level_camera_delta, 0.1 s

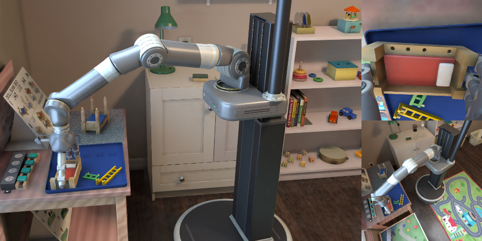R -446 891 1440, 0 100 0, -7 0 100, 152, tips 0 -99 173, 30 95 176, 0 83 178, -30 95 176. Base. Camera 933, 0 42 91, 100 -1 0

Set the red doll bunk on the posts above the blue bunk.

R500500500500500500488t500533511i500483506m500486504r500483506 B500500500
